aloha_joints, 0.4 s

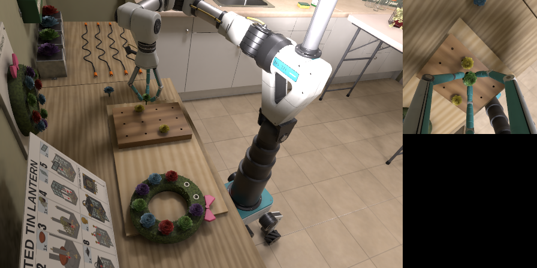R joints 115 66 -105 109 -81 92 40, 456 -288 120, 0 -1 -100, -100 -3 0, 33, tips 0 -22 198, 20 12 199, -20 12 198. Torso joints 317. Camera 790 522 772, -45 -57 -68, -85 50 14
[1.999, 1.157, -1.837, 1.904, -1.420, 1.600, 0.696, 0.19, 0.000, -0.022, 0.198, 0.020, 0.012, 0.199, -0.020, 0.012, 0.198, 0.317]

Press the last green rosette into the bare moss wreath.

[1.993, 0.875, -1.833, 1.907, -1.356, 1.519, 0.845, 0.10, 0.000, -0.011, 0.195, 0.005, 0.003, 0.193, -0.004, 0.005, 0.193, 0.312]
